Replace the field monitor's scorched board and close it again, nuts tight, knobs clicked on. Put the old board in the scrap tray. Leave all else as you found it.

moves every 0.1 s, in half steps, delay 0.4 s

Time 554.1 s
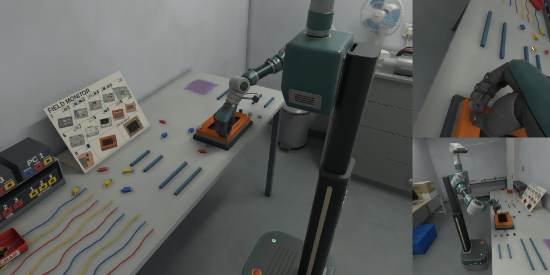C535 R515715561500600500419500442013t514532624i525560626m506560625r490542556l478542551e603654618

R503498494503612500500
R500498494503614500500e473586382
R500498494503616500500
R500498494503614500500t506517494m500493497e445562375
R500498494500608500500t503509498i499494498m500497499
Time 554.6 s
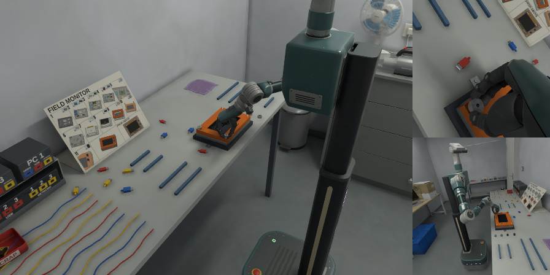C535 R516716562500600500402500522013t514532624i525560626m506560625r490543555l478542551e610676596

R500498494500598500500t500501500i500501500m500501500
R500498494501576499500t500499500e460524375
R500498494501506499500t500499500i500502500m500502500e508512439
R501498496501434499500t501499500i500502500m500502500e551494536
R503498500503396500500t500497500i500503500m500502500
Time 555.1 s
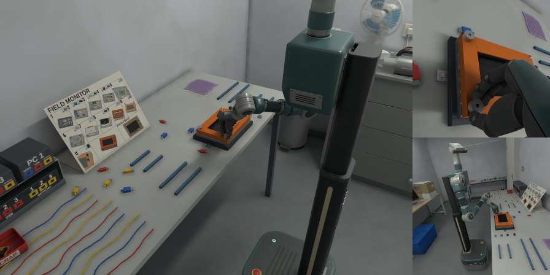C535 R516716561500600499466501594014t515531624i525560626m506560625r490543555l478542551e597691565

R503498500501388501500i499506500m500504500r500499502l500499501
R501498499501386501500t501498500i499504500r500498506l501498505e557446635
R501498496500386500500t501499500r500498504l500498504
R501498496500386500500r500499506l501498506
R500498497499386501500r500499505
